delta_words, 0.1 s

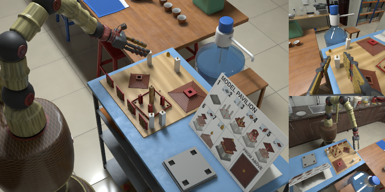R -16 1388 1614, 83 54 13, 15 0 -99, 46. Camera 1507, -1 73 68, 100 1 0

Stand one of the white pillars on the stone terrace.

R right 14 down 24 away 3 tipaway 0
